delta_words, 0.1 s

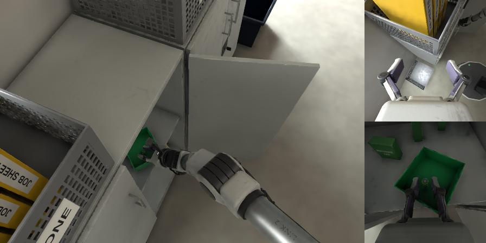R -170 1054 412, -71 59 38, 47 0 88, 28. L -376 407 -195, -14 73 67, 99 16 3, 96. Camera 1540, -2 89 46, 100 2 0

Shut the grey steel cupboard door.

R right 10 up 28 near 1 tipaway 0 L right 0 tipaway 0
